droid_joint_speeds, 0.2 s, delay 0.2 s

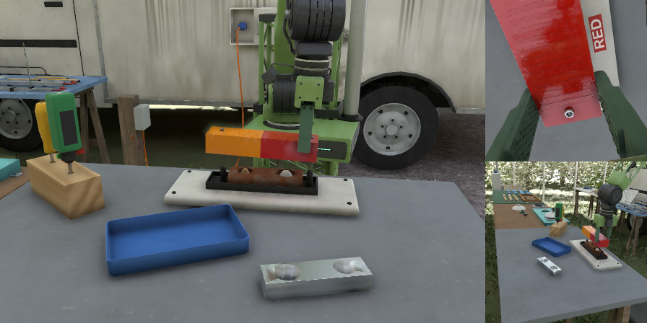R joints -17 24 121 -4 36 100, 660 172 114, 1 -4 -100, -98 -17 0, 53. Torso joints 571. Base. Camera 1455 323 383, -88 -31 -35, -33 94 -1

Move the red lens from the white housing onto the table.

[0.00, 0.01, -0.01, 0.00, 0.00, 0.00, 0.58, 0.000, 0.000, 0.000, 0.16]
